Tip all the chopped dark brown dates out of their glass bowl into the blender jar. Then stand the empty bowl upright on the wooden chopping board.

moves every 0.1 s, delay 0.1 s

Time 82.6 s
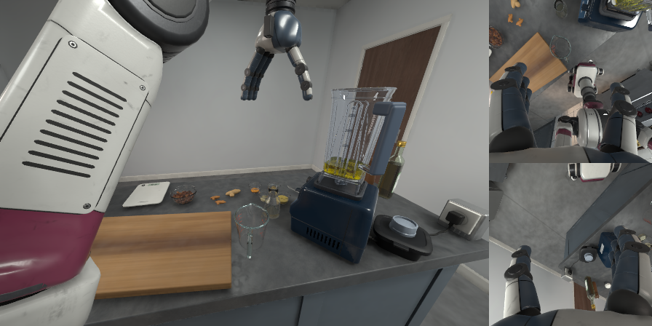C520 R606498266500600500419500558126t500425645i523574647m500574647r477574647e591474196 L522498355500600500581500442126t500576645i523426647m500426647r477426647e479479301

hold
R500501500 L500501500
Re501497499 Le498496499
Re501494497 Le497493498
R500501500e501491496 L500501500e496489496
Re501489495 Le495486495
Re502487494 Le494483495
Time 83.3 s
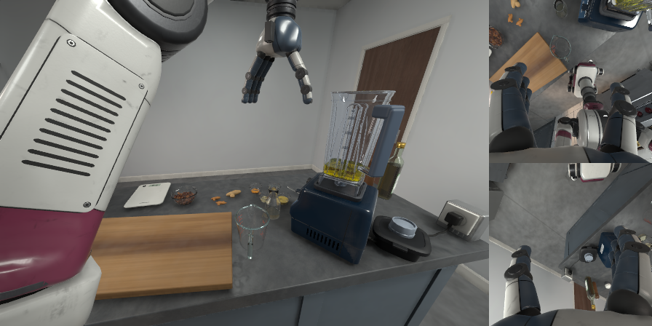C520 R607500267500600500419500558126t500425645i523574647m500574647r477574647e592475196 L523501356500600500581500442126t500576645i523426647m500426647r477426647e478478301

Re503485494 Le493480495
Re503483493 Le493478494
Re503482493 Le493477495
Re503482493 Le494477495
Re504482494 Le494477496
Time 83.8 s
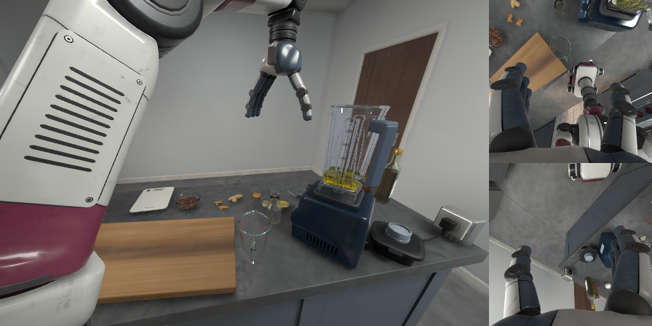C520 R609510270500600500419500558126t500425645i523574647m500574647r477574647e596476196 L525510359500600500581500442126t500576645i523426647m500426647r477426647e477477301

R500500500e504482494 L500500500e494477496
Re504482495 Le495477497
R500499500e504482495 L500499500e495477497
Re505482496 Le496477498
Re505485496 Le496480499
